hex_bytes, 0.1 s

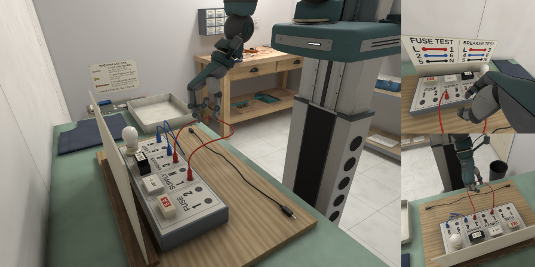R 4 251 568, 11 88 -47, -97 20 14, 14, tips 15 26 124, 15 67 125, 6 43 75. Camera 461, -2 47 88, 100 5 0

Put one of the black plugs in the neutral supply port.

8556F28BB8957907BEDAC800800800800800800800800800
